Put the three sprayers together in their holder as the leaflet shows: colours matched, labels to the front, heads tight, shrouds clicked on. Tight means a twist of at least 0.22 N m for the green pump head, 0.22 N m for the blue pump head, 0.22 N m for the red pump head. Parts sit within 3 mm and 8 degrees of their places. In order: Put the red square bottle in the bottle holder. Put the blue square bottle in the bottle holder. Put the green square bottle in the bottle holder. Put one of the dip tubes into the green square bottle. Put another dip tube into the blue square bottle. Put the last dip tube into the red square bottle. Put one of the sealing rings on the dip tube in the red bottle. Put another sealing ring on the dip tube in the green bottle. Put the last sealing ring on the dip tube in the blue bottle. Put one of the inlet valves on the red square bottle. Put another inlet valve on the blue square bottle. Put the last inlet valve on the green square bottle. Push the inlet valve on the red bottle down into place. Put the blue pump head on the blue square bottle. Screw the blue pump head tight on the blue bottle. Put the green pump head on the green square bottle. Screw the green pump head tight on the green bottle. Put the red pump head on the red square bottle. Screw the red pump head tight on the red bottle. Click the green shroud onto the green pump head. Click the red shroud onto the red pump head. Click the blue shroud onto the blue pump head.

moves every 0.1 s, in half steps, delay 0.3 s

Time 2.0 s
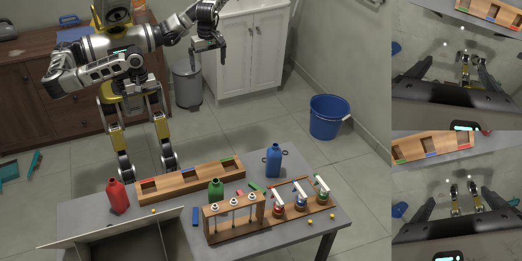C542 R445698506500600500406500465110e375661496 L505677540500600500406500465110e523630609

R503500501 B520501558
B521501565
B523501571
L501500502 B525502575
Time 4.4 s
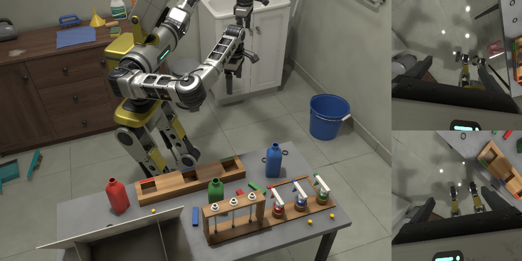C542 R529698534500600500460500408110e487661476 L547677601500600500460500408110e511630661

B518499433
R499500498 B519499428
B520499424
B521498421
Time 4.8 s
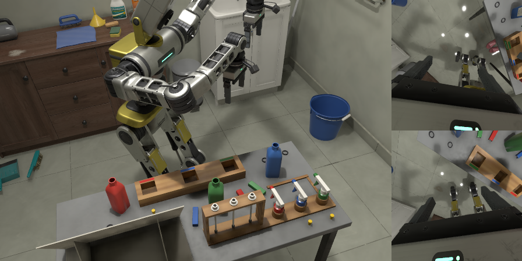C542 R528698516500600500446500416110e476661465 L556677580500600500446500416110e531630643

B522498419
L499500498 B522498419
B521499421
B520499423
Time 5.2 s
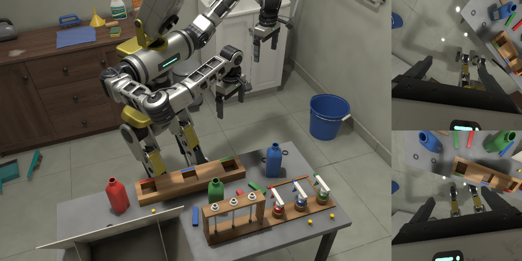C542 R520698492500600500428500431110e458661454 L562677548500600500428500430110e553630614

B519499427
B518499433
B516499440
R501500502 B514499448
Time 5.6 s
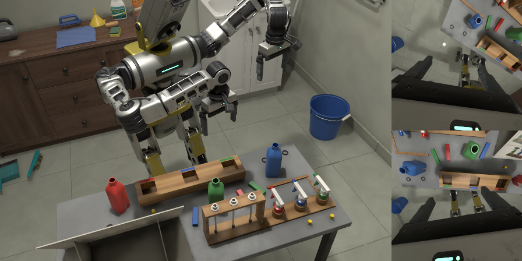C542 R506698467500600500412500452110e438661448 L561677510500600500413500452110e568629581

B511499456
L501500502 B509500466
B506500476
L502500504 B504500487
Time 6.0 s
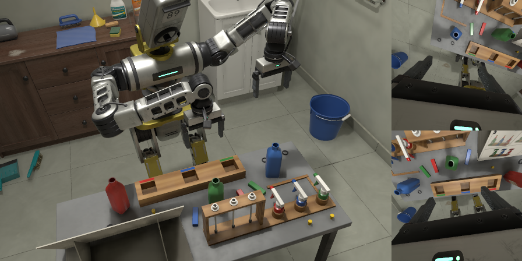C542 R495698456500600500406500465110e424661446 L555677490500600500406500465110e573629557

R503500501
hold
L501500502
hold
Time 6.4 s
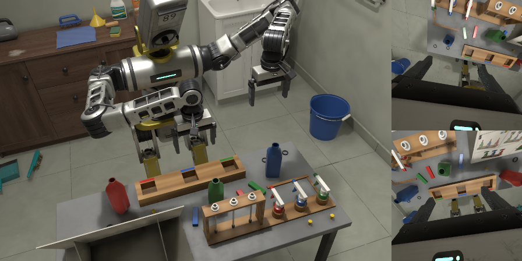C542 R490698451500600500404500471110e420661446 L552677482500600500404500471110e574630550

hold
hold
L503500501
L506500503500498500500
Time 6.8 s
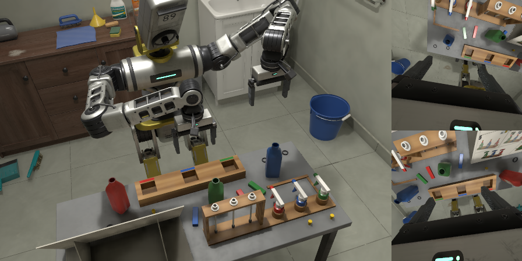C542 R490698451500600500404500471110e420661446 L552677482500600500404500471110e574630550

L515498506499496498500
L524498510497494499500e501502518
L530498513496492497500e500502525
L535496517496490497500e502506529
L542498523496488497500e505512534
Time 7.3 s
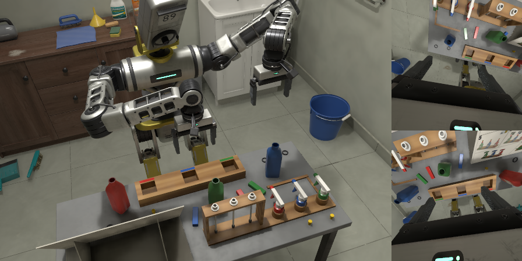C542 R490698451500600500404500471110e420661446 L555677483501600499405500468110e575631553

L548500526497486499500e505514538
L550504529497486499500e504518541
L552506533496486500500e505524543
L552510536496486500500e506528545
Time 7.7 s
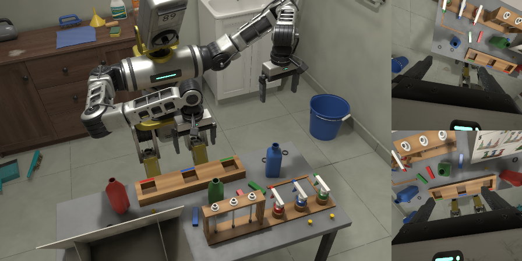C542 R490698451500600500404500471110e420661446 L564677488502600496408500460110e576633560

L550516537496486502500e507532542
L546522534497486504500e508538539
L543526533497488504500e508542535
L538532532498492505500e509546529
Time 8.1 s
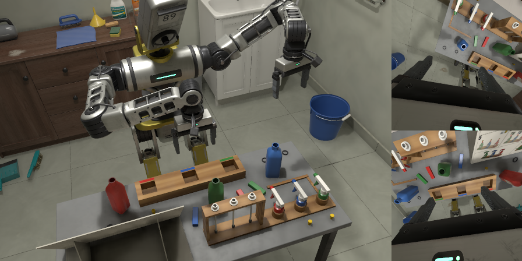C542 R490698451500600500404500471110e420661446 L577680496501600493414497449110e577639569

L532536526498494505500
L527540520499496507500
L518544513499498507500e511552512
L513544507499500507500e514558504
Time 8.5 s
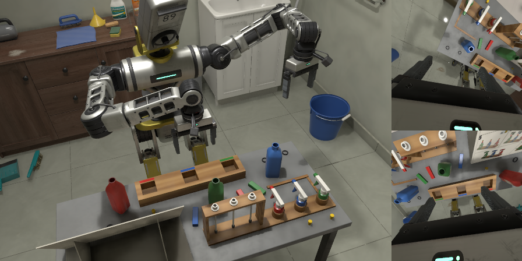C542 R490698451500600500404500471110e420661446 L584687502497600491417492444110e579649576

L506544499501504506500e513552495
L502542492502508504500e513544486
L497540486504510503500e514544481
L493536483503510501500e514538476
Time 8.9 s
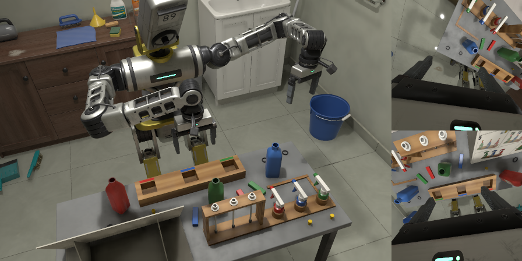C542 R490698451500600500404500471110e420661446 L587695503492599490417488445110e582660577

L492532477503512501500e511532474
L491526475502514499500e510526469
L491522475503514496500e509522467
L489516476504512495500e508518468
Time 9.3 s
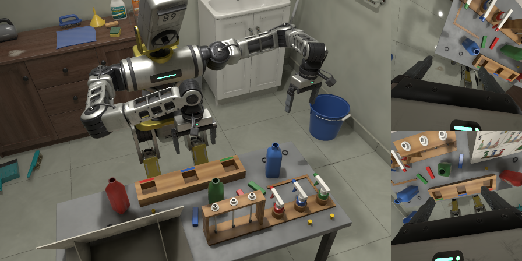C542 R490698451500600500404500471110e420661446 L585704498490599494413488453110e585668572

L489512476503512494500e509516467
Re501500502 L492510477503512494500e507504471
Re501502502 L493506479503512494500e504498475
L494502481502510492500e506498474
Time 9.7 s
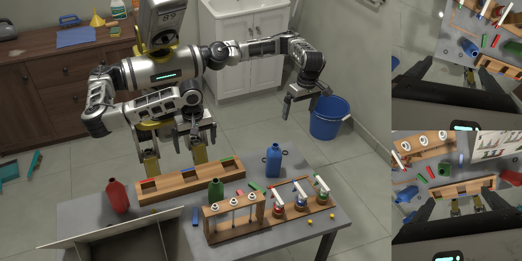C542 R490698451500600500404500471110e420660446 L583707494492600496409492460110e586673565

Re501500502 L496502484503508494500e502498478
L495502487502508495500e502496483
L499498489500506496500e499498487
L499500494501504497500e500500488
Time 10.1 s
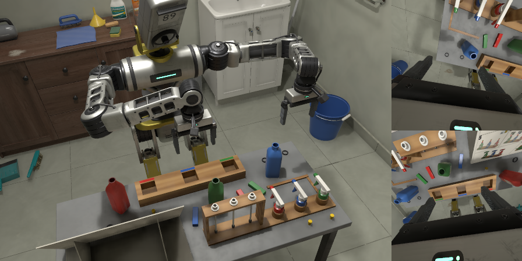C542 R490698451500600500404500471110e420661446 L582708490497600500406497467110e587672559

L500500496e499498494
hold
hold
hold
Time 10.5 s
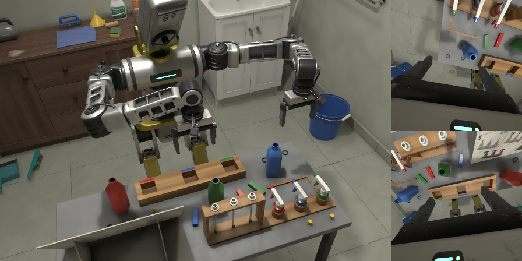C542 R490698451500600500404500471110e420661446 L582708488500600500404500470110e587672557

hold
R486506499500504500500e483496498
R468514499500510500496e461488496
R444522499500518500500e442498493
R427530499500524500493e423512492
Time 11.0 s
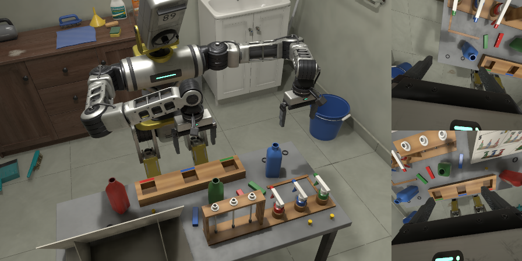C542 R490699451500600500404500471110e419660445 L582708488500600500405499470110e587672557

R408538498500530500500
R398542497500534500496
R393542497501534502500
R393544500503534501496
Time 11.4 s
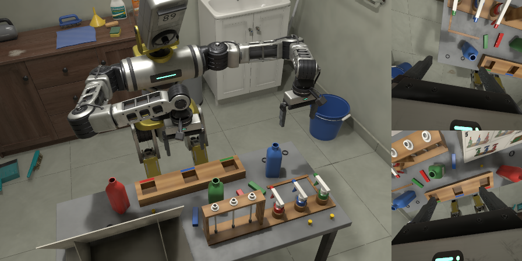C542 R477704451500600500401500485101e403662444 L582708488499600500405499470110e587672557

R392544498500534500500
R392544498500534500497
R393544497501534502500
R395542496501534502496
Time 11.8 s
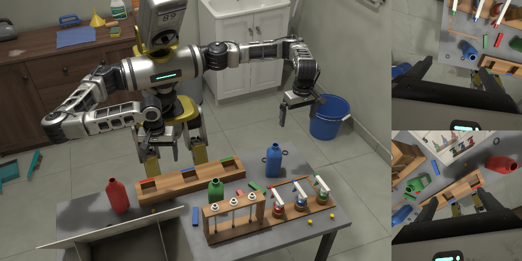C542 R454713451500600500401500511093e379668449 L582708488499600500405499470110e587672557

R401540498501534502500
R406538499500530500500
R421532498500524500500
R439524497501520502500
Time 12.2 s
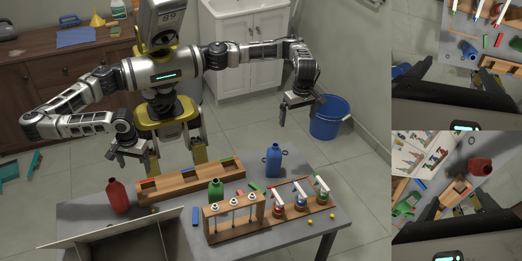C542 R431723450500600500407500536086e358673462 L582708488499600500405499470110e587672557

R461516499501514502500
R475510500500508500503
R487506501500504500500
R493504499500502500494
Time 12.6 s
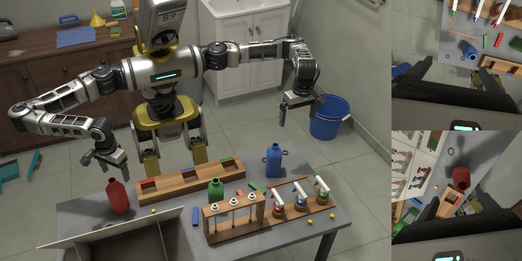C542 R415729450500600500415500552086e347674474 L582708488499600500405499470110e587672557

hold
hold
hold
R500512500
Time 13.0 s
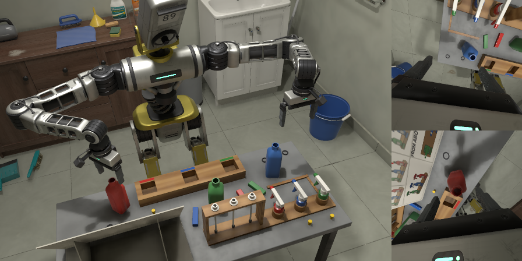C542 R413730450500600500416500554084e345674476 L582708488499600500405499470110e587672557

R498528501
R498546501
R497556499
R498558501
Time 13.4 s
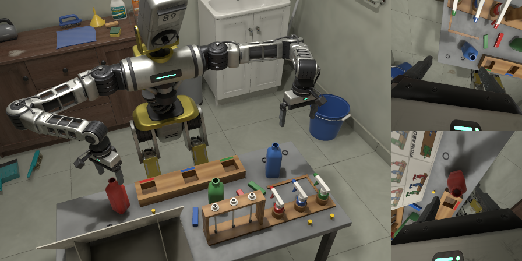C542 R413733450500600500416500554084e345675476 L582708488500600500405499470110e587672557

R498552501e504506495
R500546500
R502542499
R501534502
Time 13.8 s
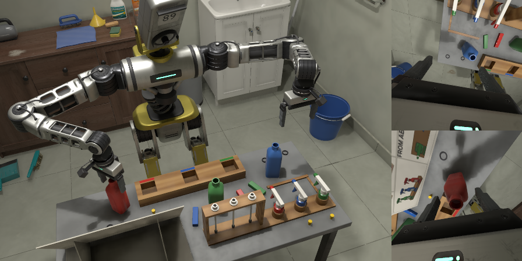C542 R412745450500600501416500554084e346677475 L582708488500600500405499470110e587672557

R500522500
R499510498
hold
hold
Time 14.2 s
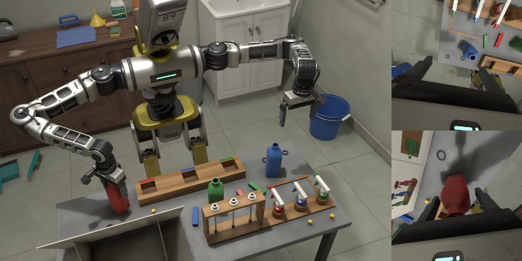C542 R413752450500600500416500554084e347679474 L582708488500600500405499470110e587672557

R500500500500502500463
hold
hold
hold
hold
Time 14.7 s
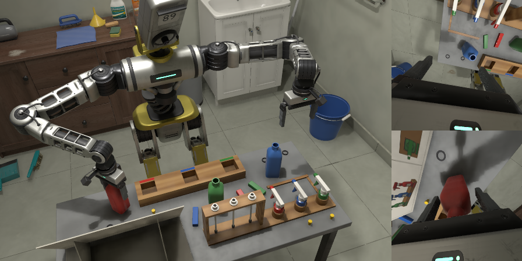C542 R413753450500600500416500555058e347679474 L582708488500600500405499470110e587672557

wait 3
R501480502
R504458503500496500500
R513438507498486501500
R529430516500472500500
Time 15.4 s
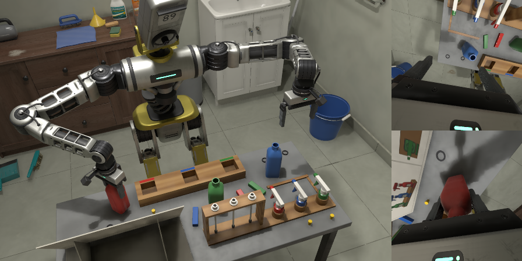C542 R413751450500600500416500555055e347679475 L582708488500600500405499470110e587672557

R558448530501448502500
R579474541501428502500
R585492542500424500500e567502431
R577498540500430500500
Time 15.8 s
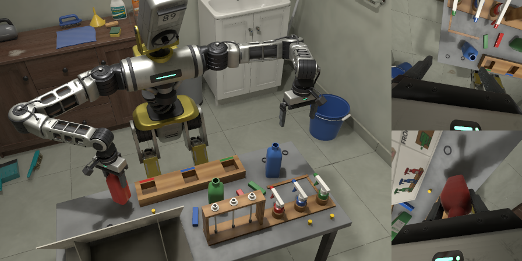C542 R419738454500600500406500535055e349677471 L582707488500600500405500470110e587672557

R564500533500442500500
R550502525499456498500
R531506515501472497500
R514512508502486499500
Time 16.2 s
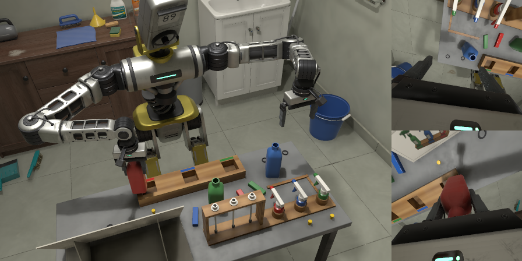C542 R436737462499600500401499484055e364678457 L582708488500600500405500470110e587672557

R505512504500496500500
R503508501
hold
hold
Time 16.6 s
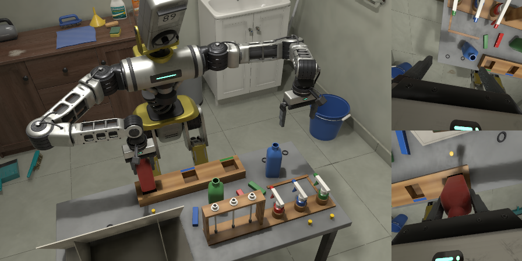C542 R440739464500600500404500471055e369679454 L582708488500600500405499470110e587672557

hold
R500502500
R500508500
R500512500
R497512499
R499510498
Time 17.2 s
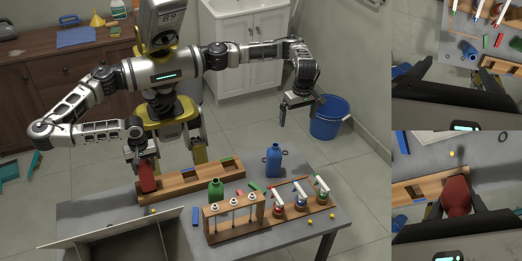C542 R440740464500600500404500471055e369680454 L582708488500600500405499470110e587672557

R500510500
R501512502
R500512500
R500512500
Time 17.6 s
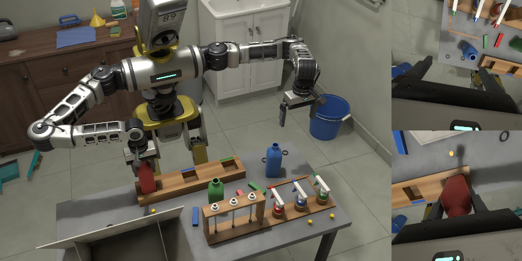C542 R440742464500600500404500471055e369681455 L582708488500600500405499470110e587672557

R500510500
R500510500
R500512500
R500512500
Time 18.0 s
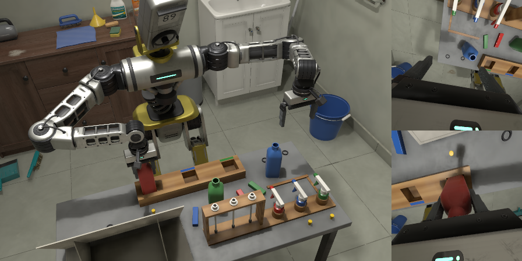C542 R440745464500600500404500471055e369682455 L582708488500600500405499470110e587672557

R500512500
R500510500
R500510500
R500512500
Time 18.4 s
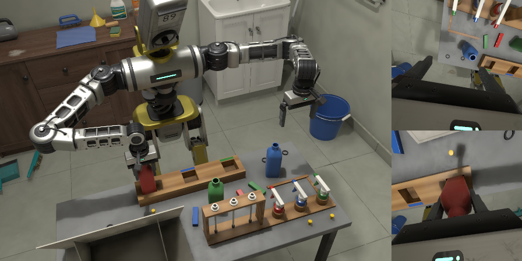C542 R440748464500600500404500471055e369684455 L582708488500600500405499470110e587672557

R500512500
R500510500
R500506500
hold
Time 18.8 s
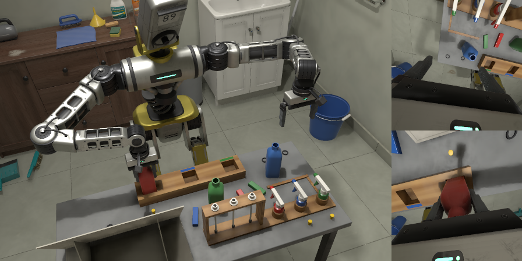C542 R440750464500600500404500471055e369685455 L582708488500600500405499470110e587672557

hold
R500500500
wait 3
R500500500500500500528 L491510500500506500497
R500498500 L481524499502512499489
R500484500 L470542496501520497500
